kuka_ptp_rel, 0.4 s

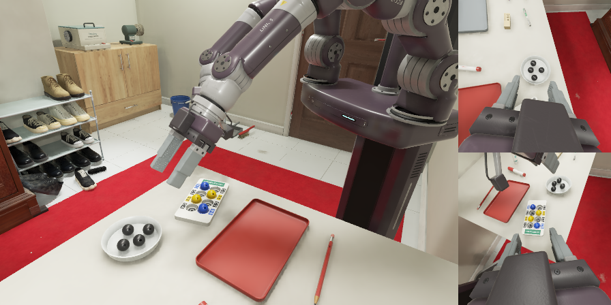R joints -2 9 78 45 69 48 -114, 536 -15 910, 29 71 -64, 92 -39 -1, 60. L joints -8 38 25 71 -67 17 84, 674 166 917, 64 19 -74, 27 -96 -1, 60. Torso joints 653. Camera 738 619 1193, -34 -82 -46, -93 37 3

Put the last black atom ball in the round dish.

END
